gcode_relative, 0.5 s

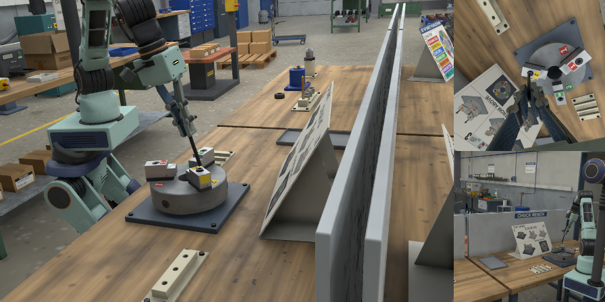R 444 -433 236, 26 8 -96, -87 44 -20, 7. Base. Camera 702 -1385 540, -16 92 -35, 99 14 -7

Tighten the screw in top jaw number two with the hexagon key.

G91 G1 X-0.9 Y-0.8 Z-7.7 A1.1 B-0.2 C-1.6 S0.0
